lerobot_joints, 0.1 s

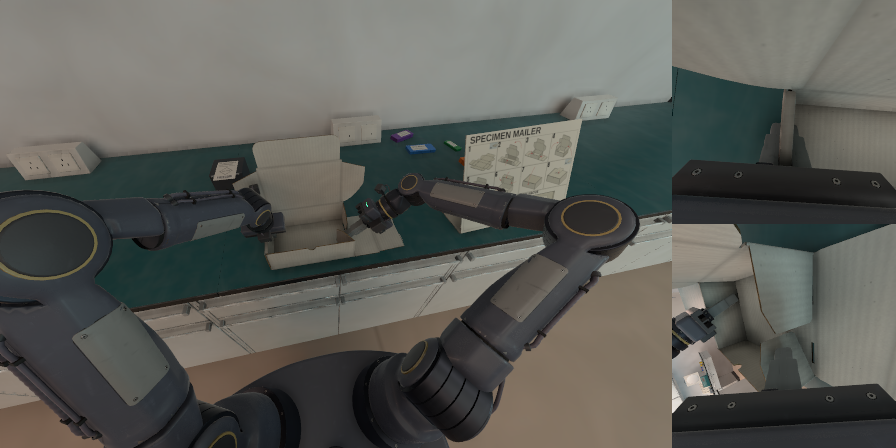R joints 52 40 59 101 -4 55 4, 456 -136 52, 1 77 -64, -1 -64 -77, 0. L joints -23 31 -3 103 -43 36 48, 526 96 23, 40 -1 -91, -1 -100 0, 9. Torso joints 411. Base. Camera 50 -17 573, 65 -13 -75, -20 -98 0
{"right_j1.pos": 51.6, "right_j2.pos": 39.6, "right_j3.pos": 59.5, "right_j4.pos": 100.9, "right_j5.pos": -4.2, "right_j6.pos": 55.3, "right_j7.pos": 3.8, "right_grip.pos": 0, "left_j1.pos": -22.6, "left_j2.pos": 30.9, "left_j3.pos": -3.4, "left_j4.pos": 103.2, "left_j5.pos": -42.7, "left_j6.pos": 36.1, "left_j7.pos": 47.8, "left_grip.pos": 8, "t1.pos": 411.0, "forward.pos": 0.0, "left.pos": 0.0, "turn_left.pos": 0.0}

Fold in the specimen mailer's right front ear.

{"right_j1.pos": 50.9, "right_j2.pos": 37.9, "right_j3.pos": 60.3, "right_j4.pos": 106.0, "right_j5.pos": -3.0, "right_j6.pos": 50.5, "right_j7.pos": 5.2, "right_grip.pos": 0, "left_j1.pos": -23.2, "left_j2.pos": 30.8, "left_j3.pos": -4.0, "left_j4.pos": 104.0, "left_j5.pos": -43.9, "left_j6.pos": 34.6, "left_j7.pos": 48.8, "left_grip.pos": 0, "t1.pos": 410.9, "forward.pos": 0.0, "left.pos": 0.0, "turn_left.pos": 0.0}
